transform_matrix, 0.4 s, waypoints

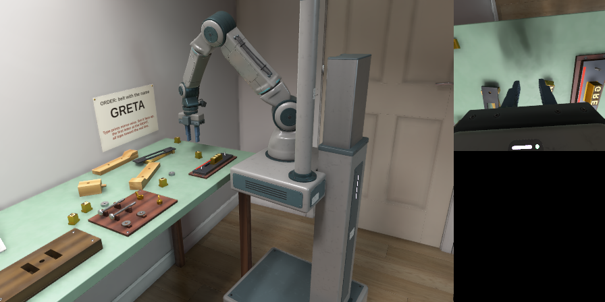R 518 37 73, -1 0 -100, -99 -13 1, 36. Base. Camera -496 1050 545, 59 -73 -35, -79 -62 -4
matrix: 0.126 -0.992 -0.007 0.518 -0.992 -0.126 -0.005 0.037 0.004 0.007 -1.000 0.073; gripper: 0.036
base: 0.000 0.000 0.000

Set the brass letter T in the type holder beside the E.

matrix: 0.126 -0.992 -0.002 0.679 -0.992 -0.126 -0.006 -0.022 0.005 0.003 -1.000 0.064
